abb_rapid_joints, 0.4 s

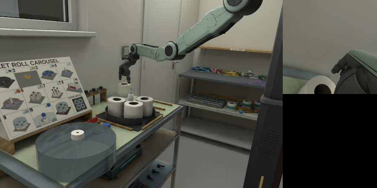R joints 17 50 43 -3 -57 5, 847 -228 1005, -1 0 -100, 93 -36 -1, 76, tips 19 -9 149, 19 120 150, 8 52 89, -14 48 79. Torso joints 773. Base. Camera -119 988 1342, 53 -80 -27, -82 -56 5
MoveAbsJ [17.4,49.8,43.3,-2.8,-56.7,4.8], vmax, fine, tool0;
g_MoveTo 76.0;
Set_thumb [19.1,-8.7,148.7];
Set_index [19.3,120.4,149.8];
Set_middle [7.9,52.5,89.3];
Set_ring [-13.5,48.5,79.5];
Set_torso [772.8];
Set_base [0.0,0.0,0.0];

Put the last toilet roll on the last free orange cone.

MoveAbsJ [17.6,50.3,41.9,-2.8,-55.3,4.7], vmax, fine, tool0;
g_MoveTo 75.5;
Set_thumb [19.1,-8.8,149.0];
Set_middle [7.9,52.4,88.7];
Set_ring [-13.6,48.5,79.6];
Set_base [0.2,0.0,0.0];
